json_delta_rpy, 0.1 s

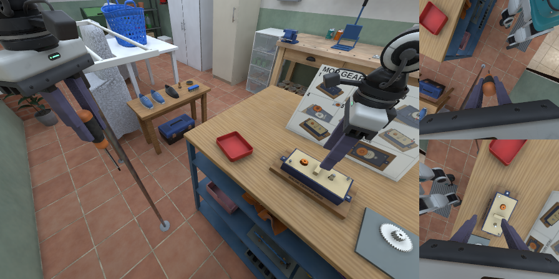R 444 -310 1035, -1 0 -100, 86 -52 -1, 71. L 409 270 1139, 0 0 -100, -98 18 0, 29. Camera 152 3 1370, 71 2 -70, 3 -100 0

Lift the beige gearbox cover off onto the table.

{"right": {"position": {"x": 7.7, "y": -9.7, "z": -12.8}, "rotation": {"roll": 0.1, "pitch": -0.1, "yaw": -3.5}}, "left": {"grip": 0.00}}
